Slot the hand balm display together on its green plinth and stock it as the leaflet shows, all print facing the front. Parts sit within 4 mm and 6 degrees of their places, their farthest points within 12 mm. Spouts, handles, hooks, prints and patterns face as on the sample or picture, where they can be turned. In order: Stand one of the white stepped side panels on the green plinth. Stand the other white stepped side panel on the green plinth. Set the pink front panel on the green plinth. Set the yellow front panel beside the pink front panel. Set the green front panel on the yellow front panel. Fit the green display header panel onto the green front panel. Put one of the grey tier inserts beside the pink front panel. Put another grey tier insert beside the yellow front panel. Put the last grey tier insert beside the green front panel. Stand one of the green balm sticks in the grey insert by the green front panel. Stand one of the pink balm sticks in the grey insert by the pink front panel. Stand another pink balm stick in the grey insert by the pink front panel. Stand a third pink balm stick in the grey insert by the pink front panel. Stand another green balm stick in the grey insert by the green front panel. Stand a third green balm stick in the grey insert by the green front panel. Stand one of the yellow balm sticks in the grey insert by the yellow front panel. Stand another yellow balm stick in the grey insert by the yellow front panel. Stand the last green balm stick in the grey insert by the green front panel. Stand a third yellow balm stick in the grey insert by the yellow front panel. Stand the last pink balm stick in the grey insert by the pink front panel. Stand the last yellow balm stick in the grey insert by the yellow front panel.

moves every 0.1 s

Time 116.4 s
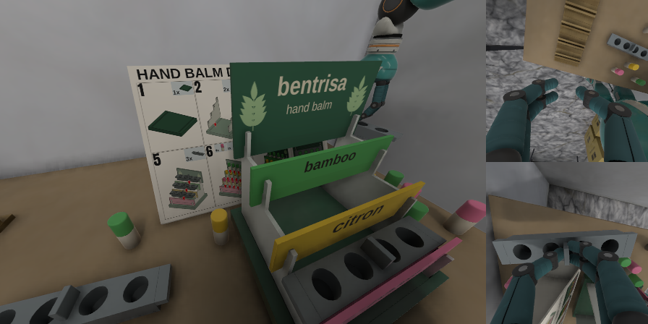C534 R582537366499600500556501417002t500490645i512508646m488508646e613456302 L394489213499600499585502552026t500522645i512479646m488479647e395442139 E470533

R500500500
hold
hold
B499500499
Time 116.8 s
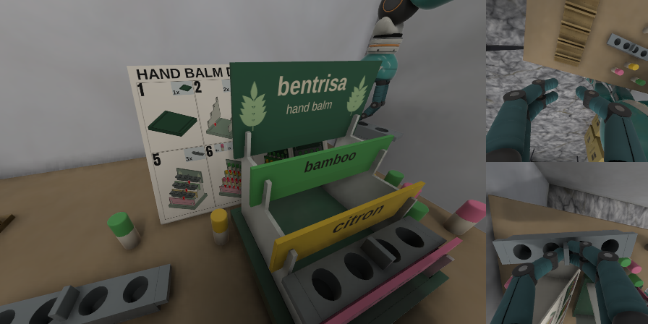C534 R582537366499600500556501417002t500490645i512508646m488508646e613456302 L394489213499600499585502552026t500522645i512479646m488479647e395442139 E470533

B498503492
B495509480
B491515465
B487521452
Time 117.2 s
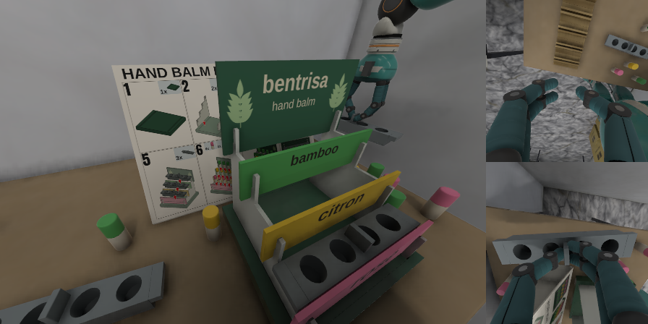C535 R582537366499600500556500417002t500490645i512508646m488508646e612456305 L394489213499600498585502552026t500522645i512479646m488479647e396441138 E470533

B484526442
B483529434
B482531430
B482532428
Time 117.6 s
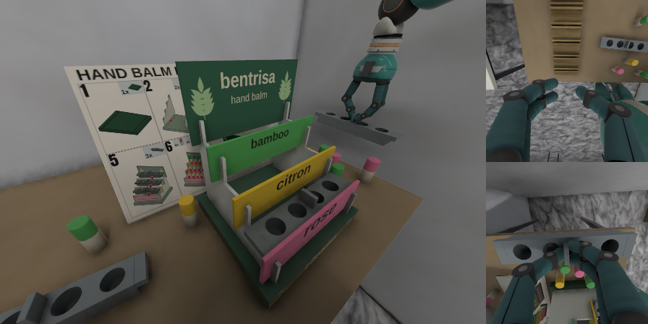C534 R582537366499600500556501417002t500490645i512508646m488508646e611456306 L394489213499600498585502552026t500522645i512479646m488479647e397441138 E470533

B483531431
B484528436
B485525443
B488520454
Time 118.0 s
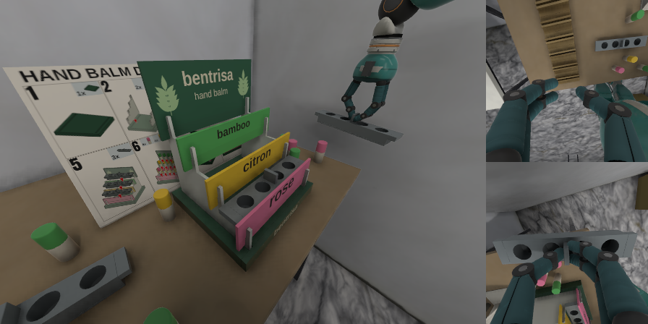C534 R582537366499600500556501417002t500490645i512508646m488508646e612456305 L394489213499600499585501552026t500522645i512479646m488479647e396442139 E470533

B492514467
B495508481
hold
hold
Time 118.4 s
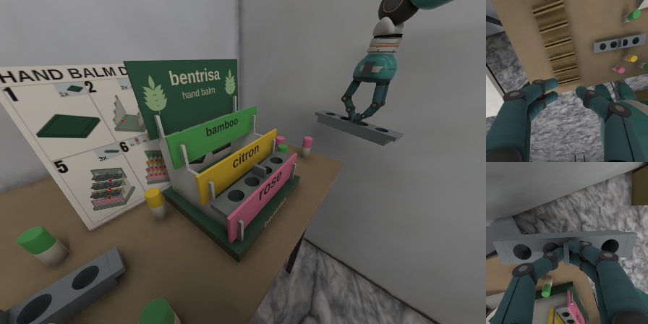C534 R582537366499600500556501417002t500490645i512508646m488508646e613456302 L394489213499600499585501552026t500522645i512479646m488479647e395442140 E470533

hold
hold
hold
hold
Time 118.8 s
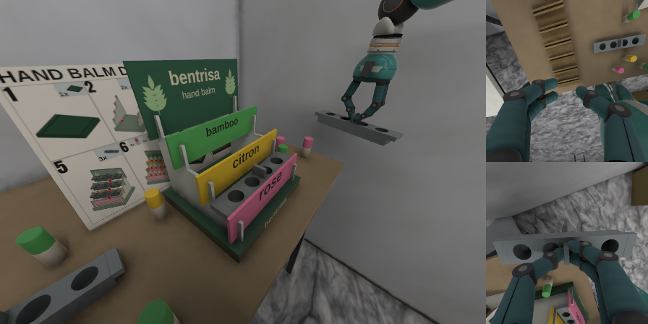C534 R582537366499600500556501417002t500490645i512508646m488508646e613456302 L394489213499600499585502552026t500522645i512479646m488479647e395442139 E470533

hold
R499490500
R496480498500501500500
R489474494500503500500
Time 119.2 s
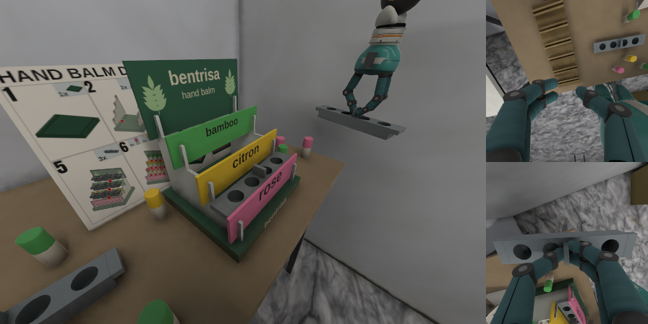C534 R581531365499600500554501416002t500490645i512508646m488508646e614455301 L394489213499600499585502552026t500522645i512479646m488479647e395442139 E470533

R479473489500505500500
R465477483499510499500
R454482478499517499500
R447486475499523500500
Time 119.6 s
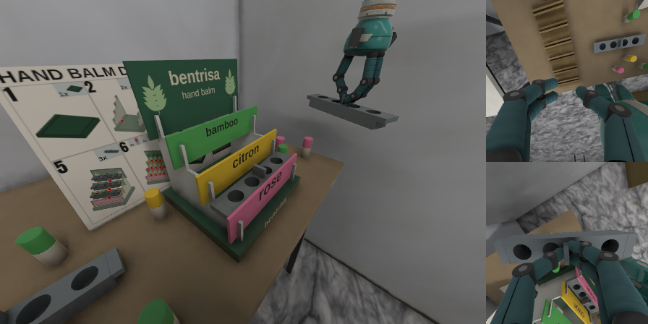C534 R565522357500600500537500407002t500490645i512508646m488508646e613452301 L394489213499600499585502552026t500522645i512479646m488479647e395442139 E470533

R447489474498526500500
R447490474498529500500
R448492475498530500500e478497515
R449494475498530500500
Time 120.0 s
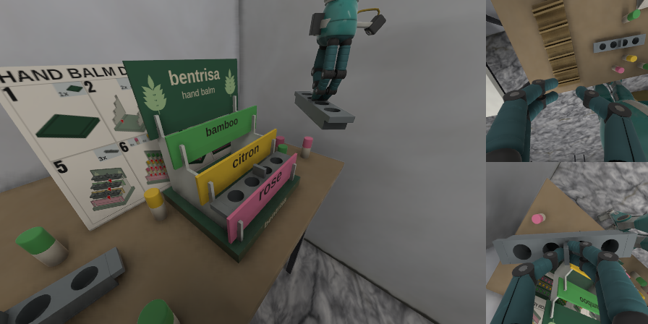C534 R541518346500600498495498400002t500490645i512508646m488508646e605451307 L394489213499600499585502552026t500522645i512479646m488479647e395441139 E470533

R450495475498530500500
R448495474498530500500
R446496473499528501500
R445498473499524501500
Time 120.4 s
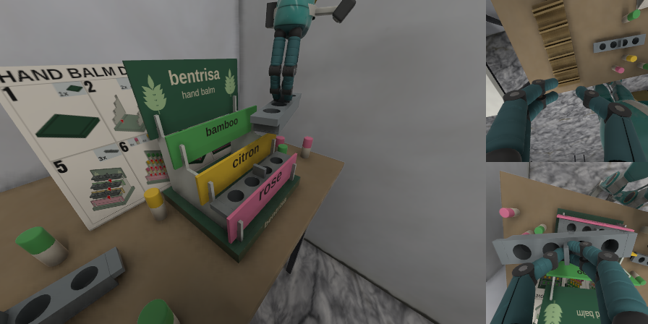C534 R518516334498600497454496411002t500490645i512508646m488508646e592452314 L394489213499600499585502552026t500522645i512479646m488479647e395441139 E470533

R447501474499520501500
R455504478499514501500e464501511
R465508483499509500500
R479513490
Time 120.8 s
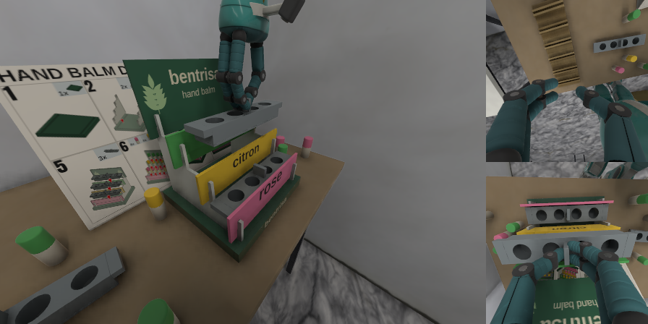C534 R500519326498600496438495421002t500490645i512508646m488508646e576453319 L394489213499600499585502552026t500522645i512479646m488479647e395441139 E470533

R489516495500501501500
R497511498
R500504499
hold
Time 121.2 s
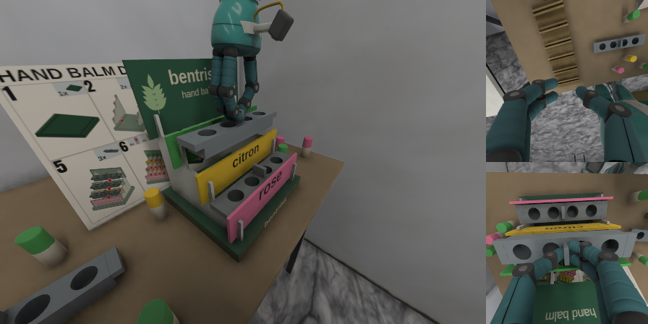C534 R498523325497600496438495422002t500490645i512508646m488508646e574455320 L394489213499600499585502552026t500522645i512479646m488479647e395441139 E470533

hold
R497505502503500498500
R495510503506500497500
R496513501
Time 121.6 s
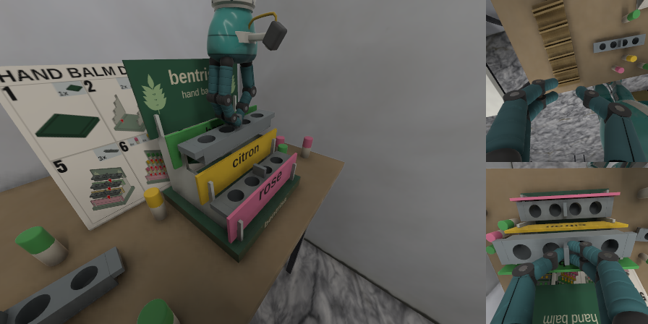C534 R497525326499600500438500422002t500490645i512508646m488508646e571456321 L394489213499600499585502552026t500522645i512479646m488479647e395441139 E470533

R499513500502500499500
R501513500
R500512500
R499509499
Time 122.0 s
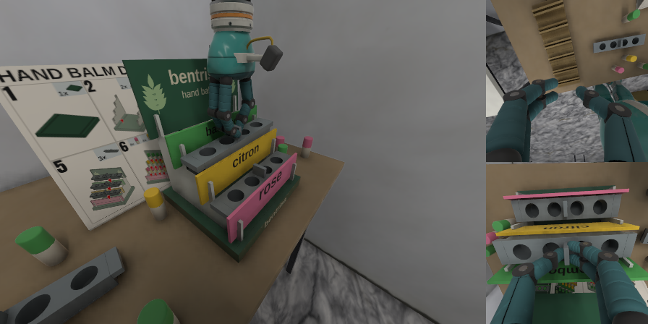C534 R497531326500600502438502422002t500490645i512508646m488508646e570458321 L394489213499600499585502552026t500522645i512479646m488479647e395441139 E470533

R499505498
R500504500498499502500
R501505501497499503500
R501506501498500502500
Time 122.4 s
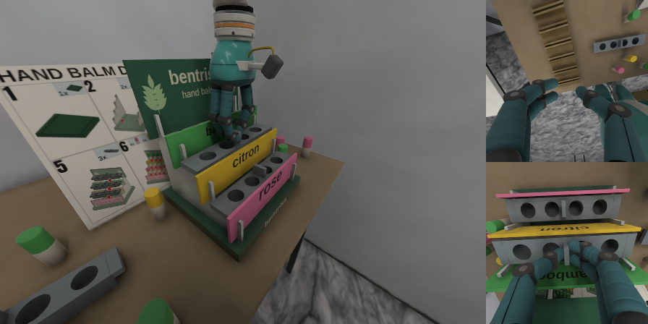C534 R497533326498600499439498421002t500490645i512508646m488508646e571460321 L394489213499600499585502552026t500522645i512479646m488479647e395441139 E470533

R500507501
R500508501
R500508500
hold
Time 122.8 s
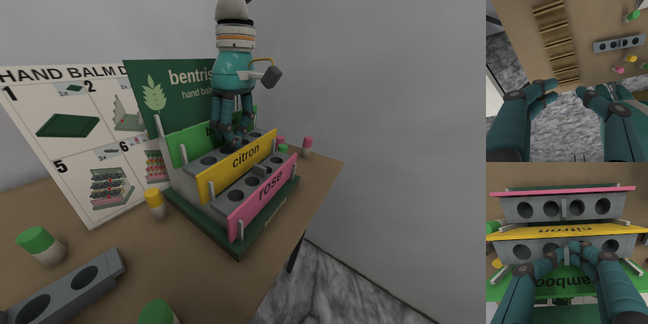C534 R497536326497600499438498421001t500490645i512508646m488508646e571462321 L394489213499600499585502552026t500522645i512479646m488479647e395441139 E470533

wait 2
Rt500515493i500488495m500488495
R500501500t500505498i500496499m500496499
Rt500499500i500501500m500501500
Rt500498500i500502500m500502500
R500500500t500497500i500503500m500503500
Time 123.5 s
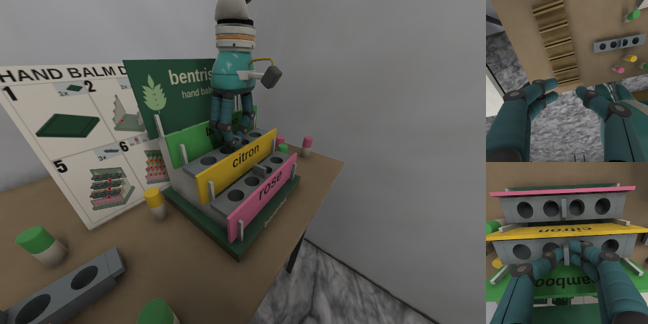C534 R497536326497600499438498421006t500487645i512510647m488510647e571462321 L394489213499600499585502552026t500522645i512479646m488479647e395441140 E470533

R500498500t500496500i500504500m500504500
R500494500t500490500i500511500m500511500
R501491500t500492500
R501486500i500507500
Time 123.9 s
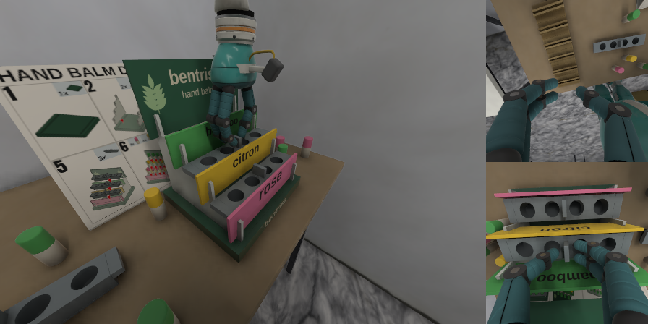C534 R497534326497600499438498421022t500479645i512519647m488519647e571461321 L394489213499600499585502552026t500522645i512479646m488479647e395441139 E470533

R499480499
R494474492
R488471482
R475474472500501499500e476485499
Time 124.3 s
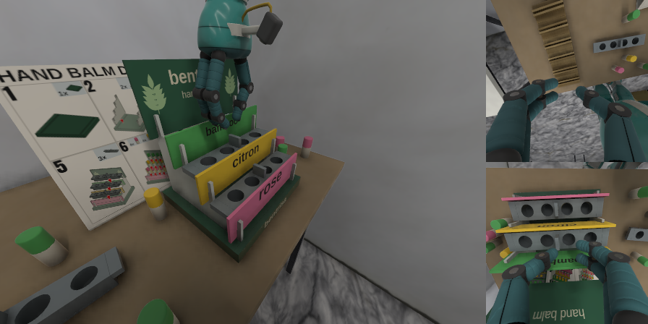C534 R495523322497600499438498421027t500478645i512521647m488521647e570456321 L394489213499600499585502552026t500522645i512479646m488479647e395441139 E470533

R464479464e463487499
R457487460500502499500e454492498
R455497458499503500500e449498497
R454505459500503500500
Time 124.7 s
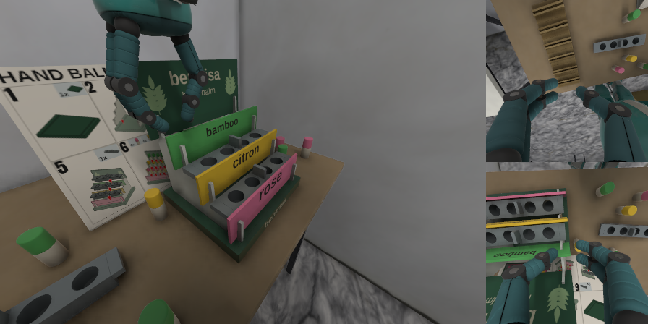C534 R474518303499600499435499424027t500478645i512521647m488522647e550452320 L394490213499600498585502552026t500522645i512479646m488479647e395441139 E470533

R455513460500503500500
R456518460500503500500
R456522459501504499500
R456524460501504499500
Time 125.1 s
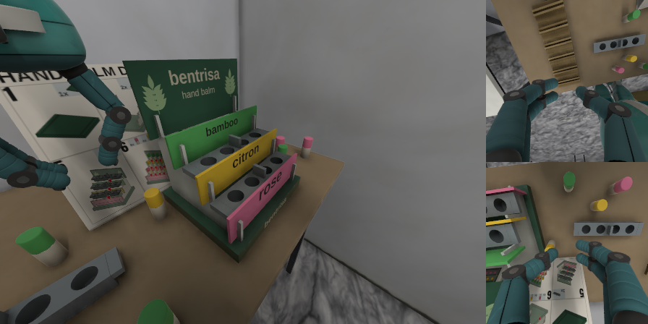C534 R455526285500600501431501427027t500478645i512521647m488522647e526457313 L394489213499600499585502552026t500522645i512479646m488479647e395441139 E470533

R458524461500503500500
R459527461500502501500
R462530463500502501500
R469536468
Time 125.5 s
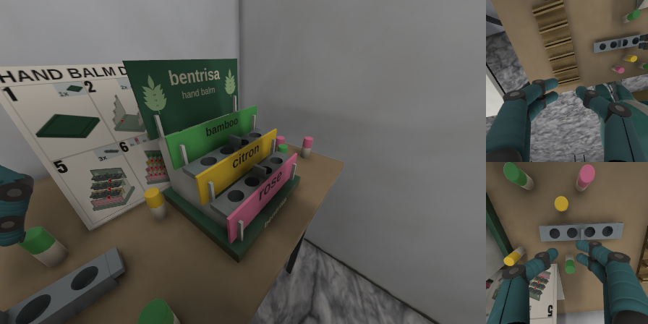C534 R439537271501600501429501430027t500478645i512521647m488522647e505465300 L394489213499600499585502552026t500522645i512479646m488479647e395441139 E470533

R476539475501501500500
R487533485
R495523494500500501500
R499512499
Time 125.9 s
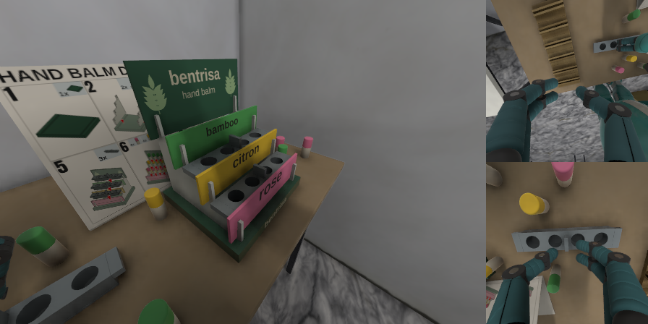C534 R432551263501600501428502430027t500478645i512521647m488522647e497474291 L394489213499600499585502552026t500522645i512479646m488479647e395441139 E470533

hold
hold
hold
hold
R500507501t500503501i500495500m500495500
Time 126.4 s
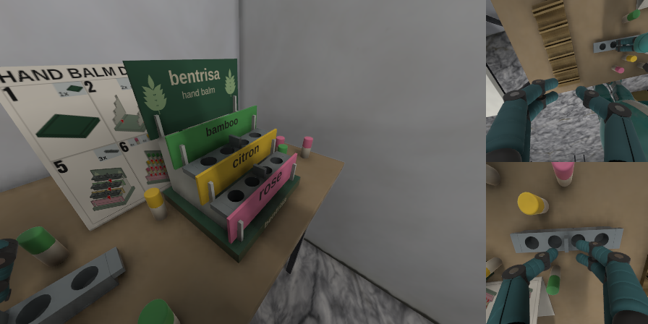C534 R432552263500600501428501430027t500478645i512521647m488522647e498475291 L394489213499600499585502552026t500522645i512479646m488479647e395441139 E470533

R500514501t500504501
R500521500t500505500i500495500m500494500
R500524500t500506500i500494500m500494500
R500516500t500506500i500494500m500494500
